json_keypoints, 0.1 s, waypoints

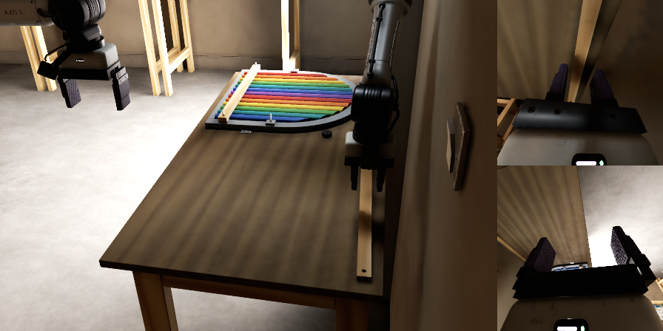R 443 74 298, 0 0 -100, 0 -100 0, 94. L 324 583 87, 0 0 -100, -4 100 0, 39. Base. Camera 1254 589 669, -83 -23 -50, -24 97 -6
{"right": {"points": [442.6, 73.8, 417.8, 442.6, 130.8, 297.8, 442.6, 16.8, 297.8]}, "left": {"points": [324.2, 583.2, 206.9, 323.0, 612.5, 86.8, 325.2, 553.1, 87.0]}, "base": [0.0, 0.0, 0.000]}

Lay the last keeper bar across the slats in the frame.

{"right": {"points": [442.6, 73.7, 417.8, 442.6, 130.7, 297.8, 442.6, 16.7, 297.8]}, "left": {"points": [309.5, 583.7, 177.3, 308.5, 613.0, 57.2, 310.7, 553.6, 57.4]}, "base": [-0.2, 0.0, 0.000]}
